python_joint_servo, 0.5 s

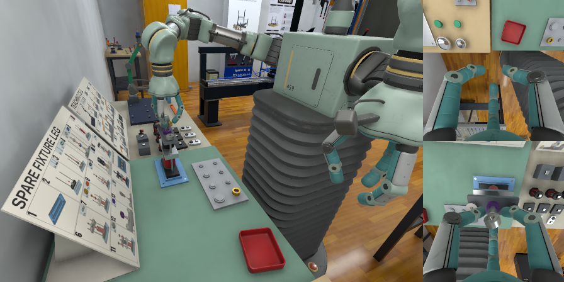R joints 106 28 -106 94 -106 97 -30, 522 -128 214, 0 0 -100, -46 -89 0, 32, tips 0 -24 147, 20 12 146, -21 12 147. L joints 137 75 -115 127 -111 123 -52, 328 366 302, -1 -1 -100, 49 -87 0, 36, tips 0 26 146, 22 -13 147, -22 -13 147. Torso joints 359. Base. Camera 630 490 505, -35 -79 -51, -92 38 4
right.servo_j([1.849, 0.488, -1.847, 1.633, -1.845, 1.693, -0.517])
right.gripper.move(0.032)
right.move_thumb(0.000, -0.024, 0.147)
right.move_index(0.020, 0.012, 0.146)
right.move_middle(-0.021, 0.012, 0.147)
left.servo_j([2.383, 1.305, -1.999, 2.219, -1.937, 2.153, -0.901])
left.gripper.move(0.036)
left.move_thumb(0.000, 0.026, 0.146)
left.move_index(0.022, -0.013, 0.147)
left.move_middle(-0.022, -0.013, 0.147)
torso.move(0.359)
base.move(0.000, 0.000, 0.000)

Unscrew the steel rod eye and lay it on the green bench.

right.servo_j([1.785, 0.497, -1.752, 1.639, -1.944, 1.779, 0.674])
left.move_middle(-0.023, -0.013, 0.147)
